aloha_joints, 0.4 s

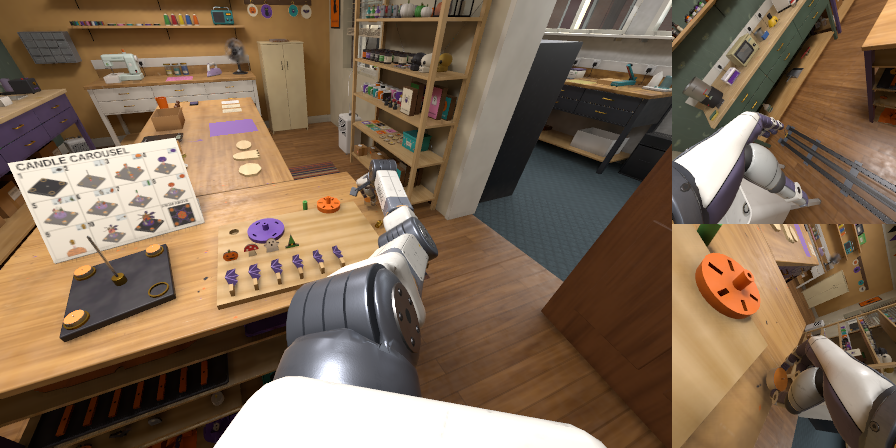R joints -32 56 78 46 45 -50 -35, 80 -958 38, -22 -28 -93, 65 -76 7, 19, tips 15 23 125, 15 71 125, 6 43 68, -10 40 60, -21 39 54. L joints 58 55 -31 112 58 -96 35, 555 313 248, 0 0 -100, -100 0 0, 96, tips 15 12 123, 21 -106 124, 4 -106 125, -13 -107 122, -28 -104 102. Torso joints 712. Base. Head -81 37. Camera 64 -86 577, 13 -78 -61, -99 -16 0
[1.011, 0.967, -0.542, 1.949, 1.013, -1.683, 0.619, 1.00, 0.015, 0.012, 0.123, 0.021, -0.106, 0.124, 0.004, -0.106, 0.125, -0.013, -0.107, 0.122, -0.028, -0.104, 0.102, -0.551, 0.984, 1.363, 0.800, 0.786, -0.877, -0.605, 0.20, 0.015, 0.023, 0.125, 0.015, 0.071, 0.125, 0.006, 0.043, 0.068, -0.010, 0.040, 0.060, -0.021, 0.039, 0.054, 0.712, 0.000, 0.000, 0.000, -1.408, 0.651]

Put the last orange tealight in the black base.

[1.011, 0.967, -0.541, 1.950, 1.013, -1.683, 0.619, 1.00, 0.015, 0.012, 0.123, 0.021, -0.106, 0.124, 0.004, -0.106, 0.125, -0.013, -0.107, 0.122, -0.028, -0.104, 0.102, -0.556, 0.986, 1.370, 0.807, 0.785, -0.886, -0.601, 0.05, 0.016, 0.035, 0.122, 0.016, 0.059, 0.123, 0.006, 0.043, 0.064, -0.010, 0.041, 0.058, -0.021, 0.040, 0.052, 0.712, 0.000, 0.000, 0.000, -1.406, 0.652]
